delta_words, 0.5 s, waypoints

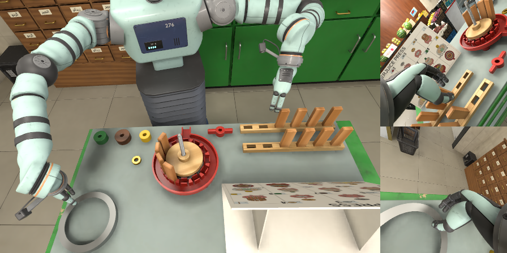R -409 626 221, 20 96 -21, -66 29 69, 31, tips 13 17 105, 20 61 105, 6 61 105. L 213 517 456, -1 100 0, 23 1 97, 25, tips 12 -21 105, 20 -58 105, 6 -58 106. Base. Camera 686, -7 80 60, 100 8 0

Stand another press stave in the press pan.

R right 0 tipaway 0 close 1t500500500i500500500m500500500 L right 51 down 57 away 13 ccw 12 tipright 1 close 11t501494500i500504500m500506500 B500500500
